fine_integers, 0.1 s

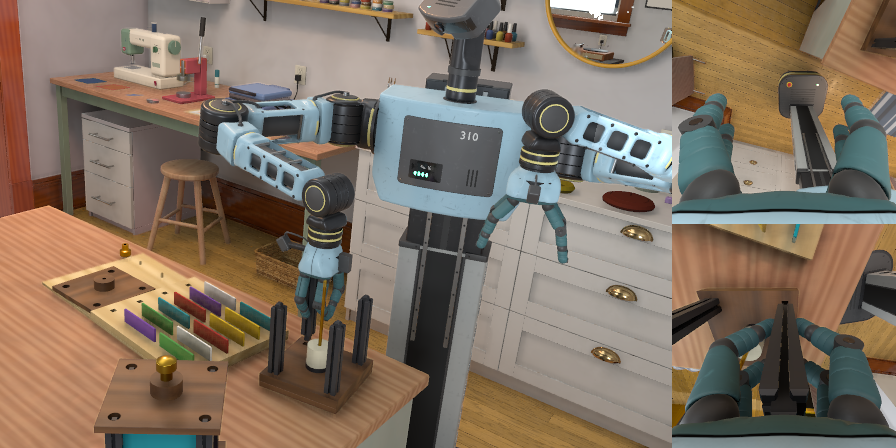R 427 -158 102, 1 0 -100, -99 17 -1, 13, tips 18 -13 130, 19 16 131, -19 5 127, -19 -5 127. L 370 169 277, 0 0 -100, 0 -100 0, 112, tips 19 66 131, 19 -66 131, -19 -66 131, -19 66 131. Base. Camera 1513 147 712, -90 -24 -36, -28 96 8
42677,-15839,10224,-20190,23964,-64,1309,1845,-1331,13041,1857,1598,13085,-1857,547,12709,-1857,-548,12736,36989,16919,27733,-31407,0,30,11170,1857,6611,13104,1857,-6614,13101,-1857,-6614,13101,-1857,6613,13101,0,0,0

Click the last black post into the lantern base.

42712,-15907,9972,-20090,24058,-54,0,1850,253,12360,1857,-717,12006,-1857,-744,11982,-1857,722,11989,36985,16917,27735,-31401,0,10,11170,1857,6612,13103,1857,-6614,13101,-1857,-6614,13101,-1857,6616,13100,-20,-15,-1
